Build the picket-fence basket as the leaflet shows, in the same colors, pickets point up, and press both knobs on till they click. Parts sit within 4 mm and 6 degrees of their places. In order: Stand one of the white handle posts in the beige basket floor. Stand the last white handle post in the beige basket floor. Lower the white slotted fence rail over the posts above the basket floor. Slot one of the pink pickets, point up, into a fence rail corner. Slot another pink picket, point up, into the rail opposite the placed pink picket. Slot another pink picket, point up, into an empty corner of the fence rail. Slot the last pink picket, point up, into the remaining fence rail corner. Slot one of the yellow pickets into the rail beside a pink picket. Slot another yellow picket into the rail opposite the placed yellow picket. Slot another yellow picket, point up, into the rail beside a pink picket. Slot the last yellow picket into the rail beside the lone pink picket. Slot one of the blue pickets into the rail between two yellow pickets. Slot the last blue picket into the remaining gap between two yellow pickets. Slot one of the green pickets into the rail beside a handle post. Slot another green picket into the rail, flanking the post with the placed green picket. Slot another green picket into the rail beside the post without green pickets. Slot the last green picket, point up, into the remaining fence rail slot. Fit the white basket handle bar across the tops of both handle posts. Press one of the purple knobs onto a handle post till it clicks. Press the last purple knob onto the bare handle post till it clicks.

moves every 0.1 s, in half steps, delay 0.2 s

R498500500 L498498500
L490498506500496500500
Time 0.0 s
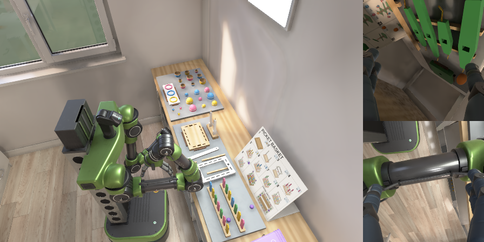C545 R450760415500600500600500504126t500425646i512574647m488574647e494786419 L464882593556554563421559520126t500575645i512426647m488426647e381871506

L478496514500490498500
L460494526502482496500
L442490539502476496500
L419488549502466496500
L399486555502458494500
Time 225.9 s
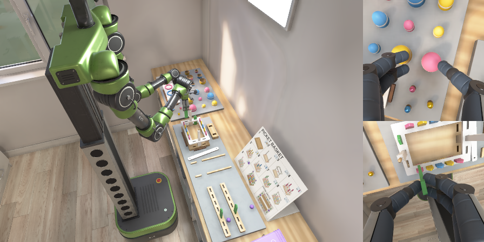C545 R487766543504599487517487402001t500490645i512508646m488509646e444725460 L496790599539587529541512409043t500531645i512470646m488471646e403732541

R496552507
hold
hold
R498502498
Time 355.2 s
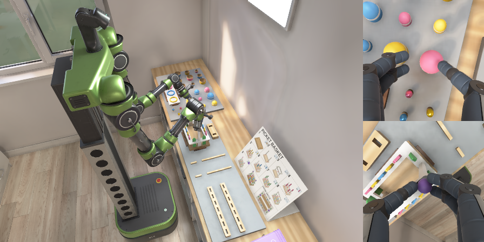C545 R507773504498600495461495408019t500481644i512516646m488518646e442755441 L496799599539587529541512409043t500531645i512470646m488471646e404757541

R510408482500514500500t500485501i500516500
R522392464500518500500i500507500
R543396429500524500500t500501500
R561412402500526500500
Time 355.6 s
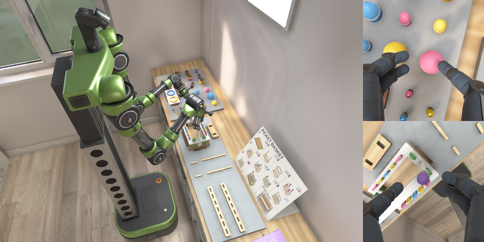C545 R508763502498600496456495410060t500460645i512537646m488536646e445754443 L496799599539587529541512409043t500531645i512470646m488471646e404757541

R570436390500526500500
R565456395500522500500
R551472415498516500500
R538482436498512500500
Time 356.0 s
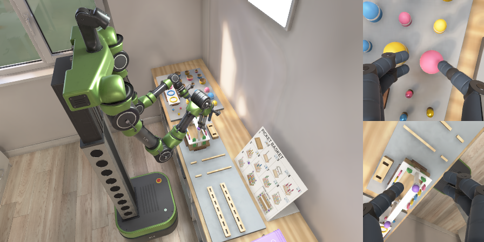C545 R520748485497600497442496418060t500461645i512538646m488538646e456751444 L496800599539587529541512409043t500531645i512470646m488471646e404757541

R522490464
hold
R501498494
hold
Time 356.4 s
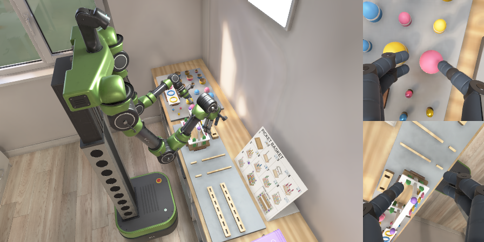C545 R525746477497600496438495422060t500461645i512538646m488538646e459750442 L496799599539587529541512409043t500531645i512470646m488471646e403757541

hold
hold
hold
hold
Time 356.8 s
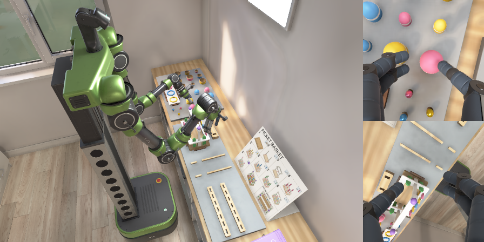C545 R525746477497600496438495422060t500461645i512538646m488538646e459750442 L496799599539587529541512409043t500531645i512470646m488471646e403757541

hold
hold
hold
hold
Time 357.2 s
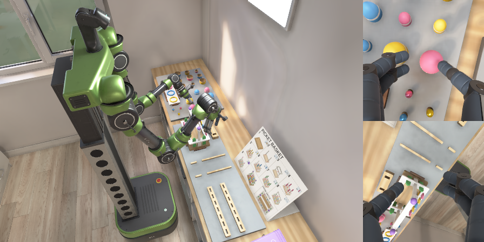C545 R525746477497600496438495422060t500461645i512538646m488538646e459750442 L496799599539587529541512409043t500531645i512470646m488471646e404757541

done
